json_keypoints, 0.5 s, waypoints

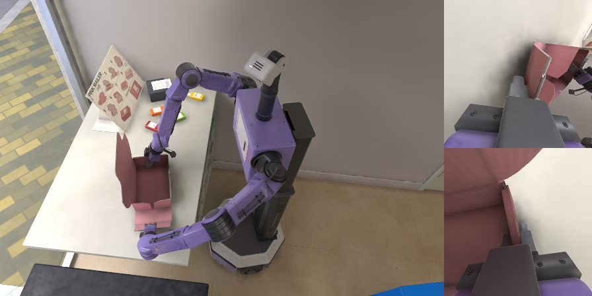R 556 -131 21, 39 -7 -92, -4 -100 6, 17. L 547 230 29, -1 -69 -73, -1 -73 69, 0. Base. Camera 409 857 1394, -14 -60 -79, -98 17 5
{"right": {"points": [509.5, -121.9, 130.9, 556.7, -112.4, 19.5, 555.4, -148.9, 21.8]}, "left": {"points": [548.6, 313.1, 116.3, 547.1, 223.2, 36.1, 547.4, 237.7, 22.4]}, "base": [0.0, 0.0, 0.000]}

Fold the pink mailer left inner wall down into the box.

{"right": {"points": [509.7, -121.0, 115.6, 560.3, -113.3, 5.7, 560.1, -148.4, 8.8]}, "left": {"points": [551.6, 276.6, 162.3, 549.8, 186.3, 82.7, 550.0, 200.8, 68.8]}, "base": [0.0, 0.0, -0.001]}
